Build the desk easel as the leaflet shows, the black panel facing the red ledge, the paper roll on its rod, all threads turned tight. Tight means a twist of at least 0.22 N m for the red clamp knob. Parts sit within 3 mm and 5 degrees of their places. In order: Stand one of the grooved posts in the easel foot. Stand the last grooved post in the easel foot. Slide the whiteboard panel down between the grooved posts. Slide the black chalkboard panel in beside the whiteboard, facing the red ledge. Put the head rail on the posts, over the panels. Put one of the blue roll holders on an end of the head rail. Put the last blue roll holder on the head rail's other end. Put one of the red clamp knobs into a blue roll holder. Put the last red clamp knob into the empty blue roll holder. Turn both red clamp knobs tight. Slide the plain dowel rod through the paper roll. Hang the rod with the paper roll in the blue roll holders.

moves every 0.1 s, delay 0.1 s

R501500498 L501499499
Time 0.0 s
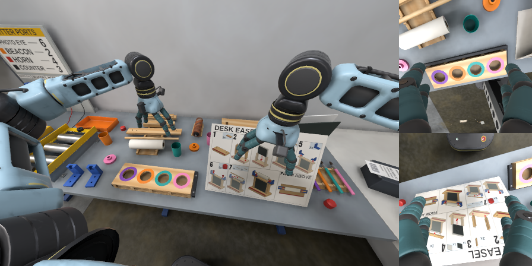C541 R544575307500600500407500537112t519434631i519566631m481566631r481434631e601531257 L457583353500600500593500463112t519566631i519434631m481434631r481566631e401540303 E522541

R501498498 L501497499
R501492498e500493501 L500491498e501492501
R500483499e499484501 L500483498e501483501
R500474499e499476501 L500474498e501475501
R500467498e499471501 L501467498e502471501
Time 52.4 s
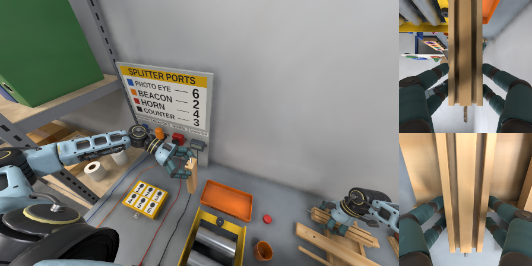C541 R639669294500600500450500413056t519464631i519536631m481536631r481464631e619574232 L491607321585542467536500593042t519529630i519471631m481471631r481529631e388567289 E522541

R476499508500491500500
R476499507500491500500
R476499507500491500500
R477500506500491500500
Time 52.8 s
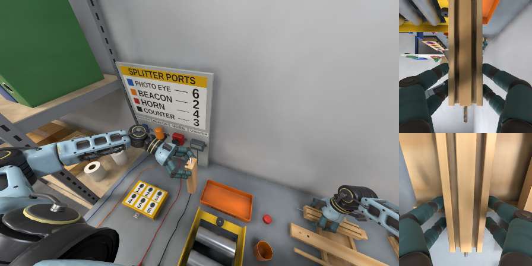C541 R631669297500600500459500409056t519464631i519536631m481536631r481464631e618574233 L491607321585542467536500593042t519529630i519471631m481471631r481529631e388567289 E522541

R477500505500491500500
R479499504500492500500
R480499503500493501500
R483497502500494501500
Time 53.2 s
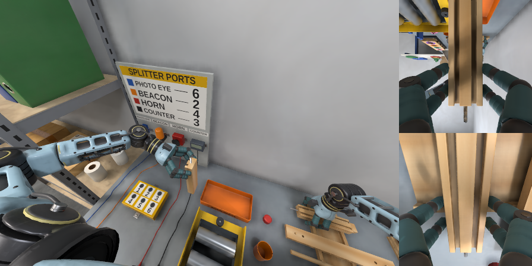C541 R624669299500600500468500405056t519464631i519536631m481536631r481464631e618574234 L491607321585542467536500593042t519529630i519471631m481471631r481529631e389567289 E522541

R486495501500494499500
R488492501498496493500
R490490500496498485500
R487492501492500472500e489493528
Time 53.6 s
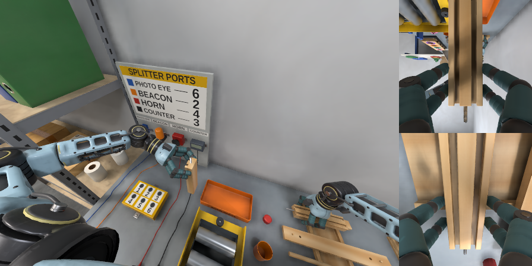C541 R620668300504600499474500403056t519464631i519536631m481536631r481464631e618574234 L491607321585542467536500593042t519529630i519471631m481471631r481529631e388567289 E522541

R483495502489500460500
R484496504490500458500
R486496505492500463500
R491497503495500475500
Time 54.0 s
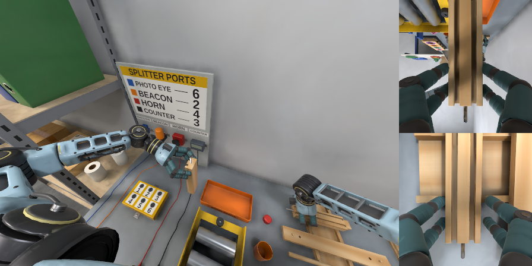C541 R617667300536593489474498403056t519464631i519536631m481536631r481464631e613573245 L491607321585542467536500593042t519529630i519471631m481471631r481529631e389567289 E522541

hold
R498499500499500494500
hold
hold
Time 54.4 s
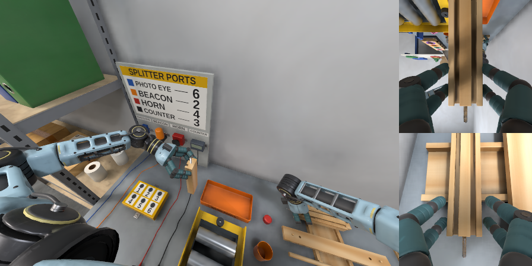C541 R615666301555582485474500403056t519464631i519536631m481536631r481464631e608575252 L491607321585542467536500593042t519529630i519471631m481471631r481529631e389567289 E522541

hold
Rt500505500i500495500m500495500r500505500
R500500498
Rt500505500i500495500m500495500r500505500
Rt500505500i500495500m500495500r500505500
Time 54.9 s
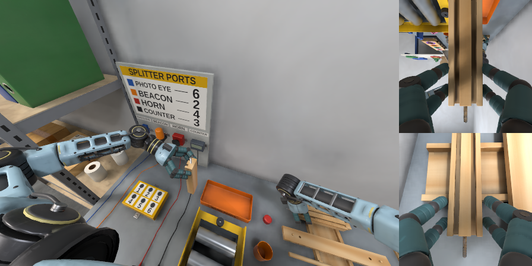C541 R615666301555582485474500403050t519468631i519533631m481533631r481467631e607575252 L491607321585542467536500593042t519529630i519471631m481471631r481529631e389567289 E522541

R501500499t500501500i500498500m500498500r500501500
Rt500509499i500484497m500484497r500516497
Rt500520494i500469489m500469489r500531489
R500500499t500527490i500459481m500459481r500541481
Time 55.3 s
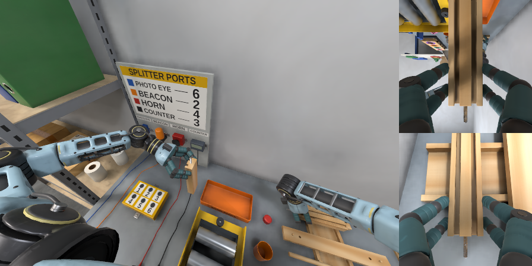C541 R615666301555582485474500403044t519470631i519530631m481530631r481470631e607575252 L491607321585542467536500593042t519529630i519471631m481471631r481529631e389567289 E522541

Ri500461482m500461482r500539482
Rt500524492i500462484m500462484r500537484
R500499499t500523493i500463485m500464485r500536485 L499498499
R500496499i500464485r500535485 L497490499
R500489499t500522493m500465486r500535486 L495479499
R500473498i500465486r500534486 L492466500
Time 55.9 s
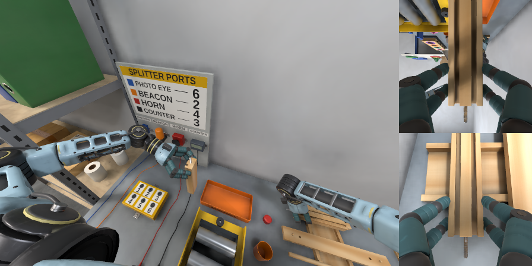C541 R615666301555582485474500403041t519472630i519529631m481529631r481471631e607575252 L491606321585542467536500593042t519529630i519471631m481471631r481529631e389566289 E522541

R500456498t500521493 L490458500
R496440496 L490459500
R492430493 L491465500
R485424488 L494477500
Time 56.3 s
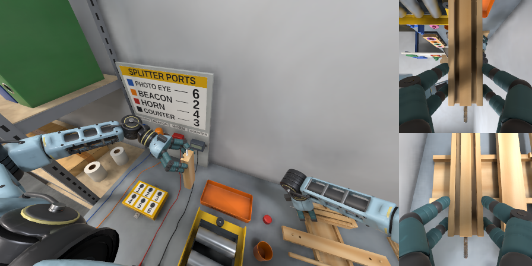C541 R615655300555582485474500403041t519472630i519529631m481529631r481471631e611569249 L488595321585542467536500593042t519529630i519471631m481471631r481529631e386559287 E522541

R478422483
R474420480e511466487
R472420479e506464490
R472420478e501455494
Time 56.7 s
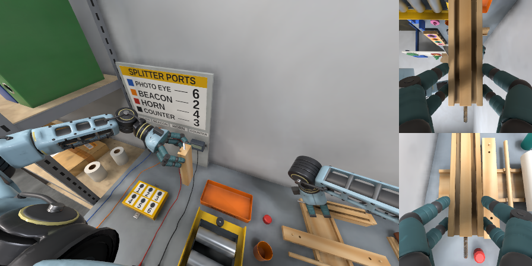C541 R610634297555583486474500403041t519472630i519529631m481529631r481471631e616558243 L487590322584542467536500593042t519529630i519471631m481471631r481529631e386556286 E522541

R472420478e496444495
R472420478e490434494
R472422478e484430492
R476432480e481436491
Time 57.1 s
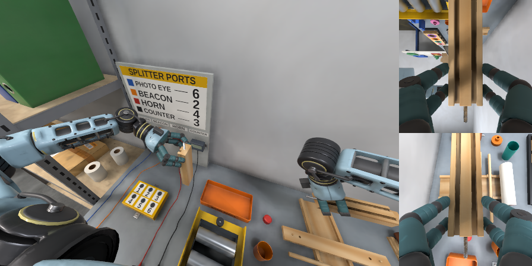C541 R599605290555583486475501403041t519472630i519529631m481529631r481471631e617542241 L487589322585542467536500593042t519529630i519471631m481471631r481529631e386556286 E522541

R481446483499501499500e483451491
R488465489
hold
R498492497
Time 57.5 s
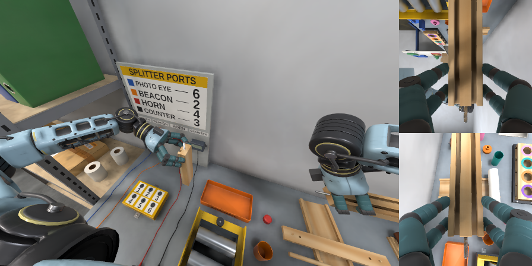C541 R593587286555582486474501403041t519472630i519529631m481529631r481471631e612525237 L487589322585542467536500593042t519529630i519471631m481471631r481529631e386557286 E522541

hold
hold
hold
hold
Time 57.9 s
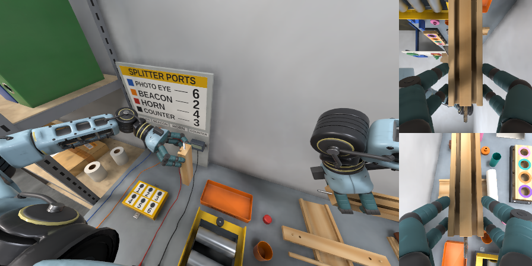C541 R592585285555582485474500403041t519472630i519529631m481529631r481471631e611524237 L487589322585542467536500593042t519529630i519471631m481471631r481529631e386556286 E522541

hold
hold
L499499498
hold
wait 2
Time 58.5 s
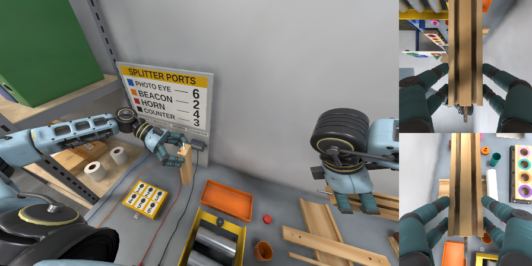C541 R592585285555582485474500404041t519472630i519529631m481529631r481471631e611524237 L486589322585542467536500593042t519529630i519471631m481471631r481529631e386556286 E522541

hold
hold
B496495500
B488488500
B479479500
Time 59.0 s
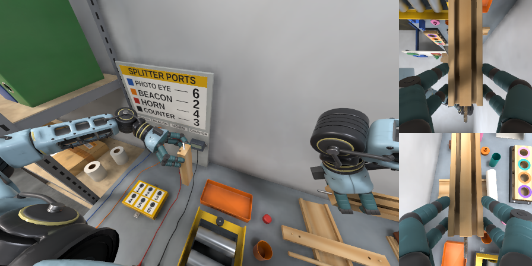C542 R592585285555582485474500404041t519472630i519529631m481529631r481471631e612524236 L486590321585542467536500593042t519529630i519471631m481471631r481529631e386556285 E522541

B471471500
B465464501
B460459501
B457456500
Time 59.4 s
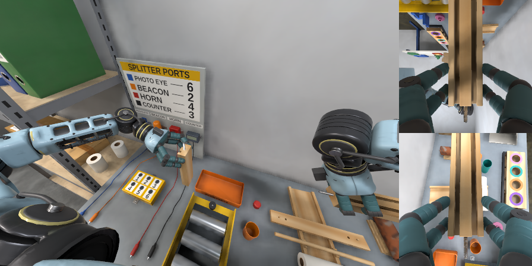C541 R592585284555582485474500404041t519472630i519529631m481529631r481471631e611524239 L487589321585542467536500593042t519529630i519471631m481471631r481529631e385555288 E522541

B455455500
L500500500 B455455501
B457457501
B462460500
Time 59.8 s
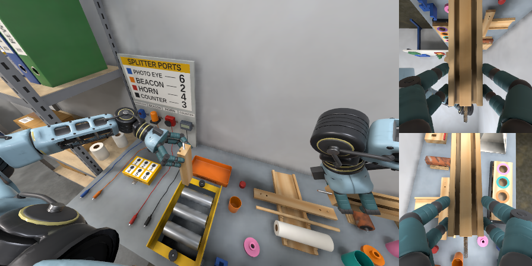C541 R592585285555582485474500404041t519472630i519529631m481529631r481471631e610524240 L486589322585542467536500593042t519529630i519471631m481471631r481529631e385556289 E522541

B467466500
B473473500
B481481500
B490489500
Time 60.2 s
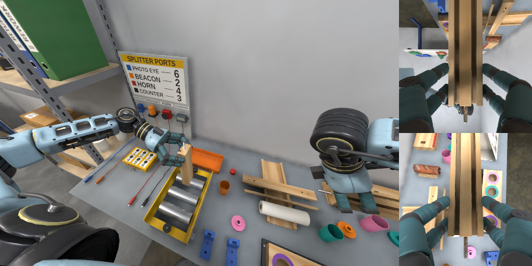C541 R592585286555582485474500404041t519472630i519529631m481529631r481471631e610524240 L486589322585542467536500593042t519529630i519471631m481471631r481529631e385557289 E521541

B497495500
B500494500
B500488500
B500480500
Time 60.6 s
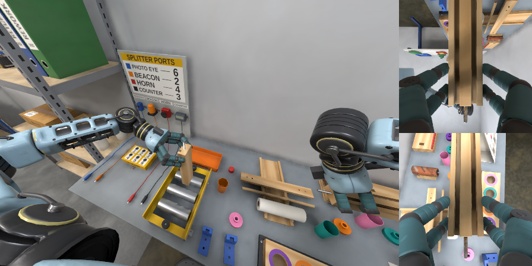C542 R592585285555582485474500403041t519472630i519529631m481529631r481471631e612524237 L487590322585542467536500593042t519529630i519471631m481471631r481529631e387557286 E522541

B500472500
B500465500
B500459500
B500454500
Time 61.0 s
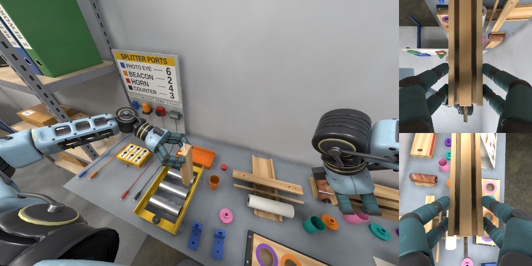C541 R593585285555582485474500404041t519472630i519529631m481529631r481471631e610524238 L487589322585542467536500593042t519529630i519471631m481471631r481529631e384556287 E522541

B500449500
B500444500
B500440500
B500436500
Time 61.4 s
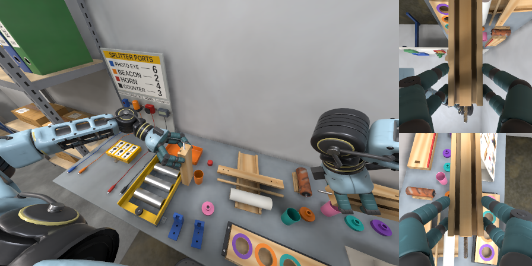C542 R592585285555582485474500403041t519472630i519529631m481529631r481471631e612524236 L487590322585542467536500593042t519529630i519471631m481471631r481529631e387556286 E522541

B500433500
B500431500
B500431500
B500430500
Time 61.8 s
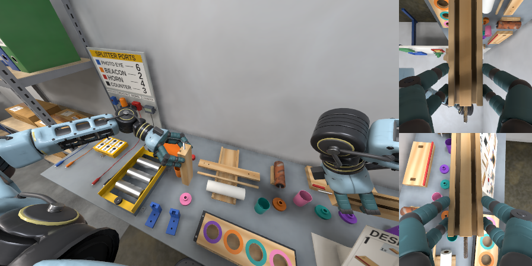C541 R592585285555582485474500404041t519472630i519529631m481529631r481471631e608524238 L487589322585542467536500593042t519529630i519471631m481471631r481529631e382556288 E522541

B500430501
B500431501
B500433500
B500435500
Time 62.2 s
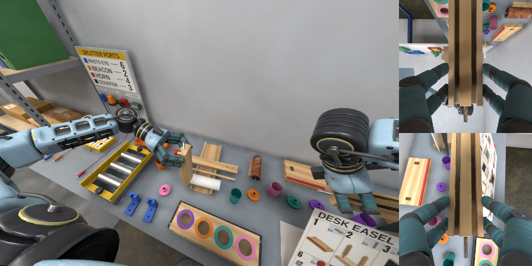C541 R592585285555582485474500403041t519472630i519529631m481529631r481471631e608524239 L486589322585542467536500593042t519529630i519471631m481471631r481529631e382556288 E522541

B500439500
B500443500
B500447500
B500452500
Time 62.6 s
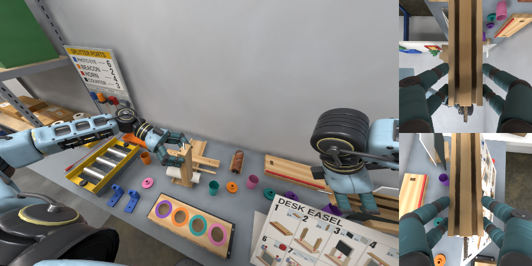C541 R592585285555582485474500403041t519472630i519529631m481529631r481471631e608524238 L486589322585542467536500593042t519529630i519471631m481471631r481529631e383556287 E521541

B500458500
B500464500
B500471500
B500478500
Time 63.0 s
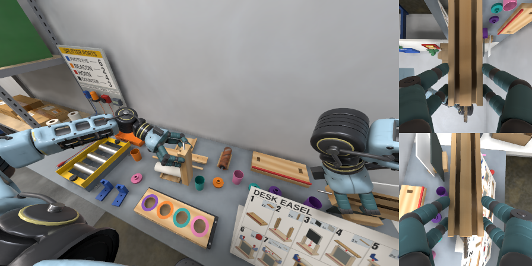C541 R592585285555582485474500403041t519472630i519529631m481529631r481471631e609524238 L486589322584542467536500593042t519529630i519471631m481471631r481529631e384556287 E521541

B500485500
B500492500
B502496500
B508492500
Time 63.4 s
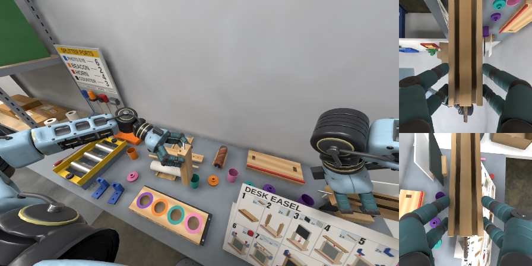C541 R592585285555582485474500403041t519472630i519529631m481529631r481471631e611524237 L486589322585542467536500593042t519529630i519471631m481471631r481529631e385556286 E521541

B516484500
B525475500
B532467500
B538461499
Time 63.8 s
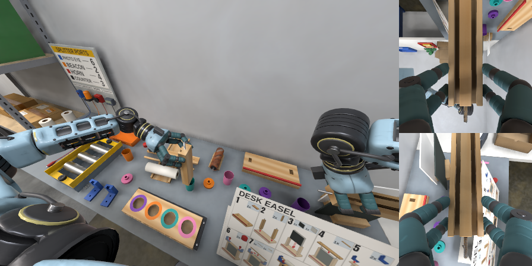C541 R593584285556582485474500404041t519472630i519529631m481529631r481471631e614524238 L488589322585541467536499593042t519529630i519471631m481471631r481529631e389557287 E522541

B542458499
B544456500
B545455500
B544455500
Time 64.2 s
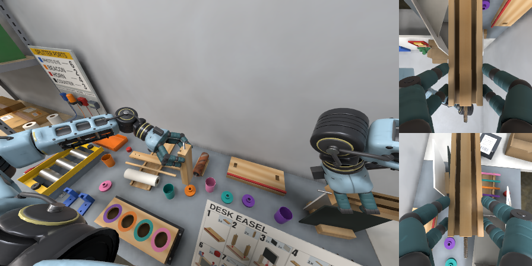C541 R592585285555582485474500404041t519472630i519529631m481529631r481471631e608524236 L486590322585542467536500593042t519529630i519471631m481471631r481529631e383557285 E522541

B541458500
B537463500
B531469499
R497498498500500499500 B524476500
